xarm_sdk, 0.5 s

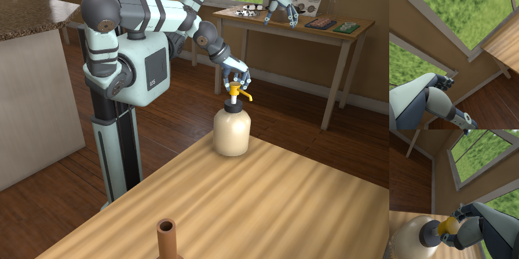R 453 -59 233, 3 1 -100, 84 55 3, 25, tips 13 18 104, 20 56 105, 4 55 105, -8 36 47. L 505 245 367, 0 0 -100, -100 0 0, 81, tips 13 10 103, 18 -89 104, 3 -89 105, -11 -90 102. Base. Camera 718 -918 641, -36 76 -54, 90 43 0
right.set_servo_cartesian([452.8, -58.5, 232.7, 178.2, 0.4, 123.1])
right.set_gripper_position(261)
right.move_thumb(12.5, 18.1, 104.3)
right.move_index(19.8, 56.2, 105.0)
right.move_middle(4.4, 54.8, 104.9)
right.move_ring(-8.2, 35.8, 46.9)
left.set_servo_cartesian([505.0, 244.8, 366.9, 180.0, -0.1, -90.0])
left.set_gripper_position(850)
left.move_thumb(12.6, 10.3, 103.3)
left.move_index(17.7, -89.0, 104.3)
left.move_middle(3.3, -89.5, 105.3)
left.move_ring(-10.6, -90.1, 102.1)
base.move(0.0, 0.0, 0.0)

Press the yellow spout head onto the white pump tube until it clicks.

right.set_servo_cartesian([453.8, -59.2, 216.1, 178.5, 0.4, 123.0])
right.set_gripper_position(105)
right.move_thumb(14.7, 38.1, 99.3)
right.move_index(19.1, 46.7, 102.1)
right.move_middle(4.4, 46.4, 101.8)
right.move_ring(-8.2, 35.1, 47.6)
left.set_servo_cartesian([505.6, 244.9, 366.6, 180.0, -0.1, -90.0])
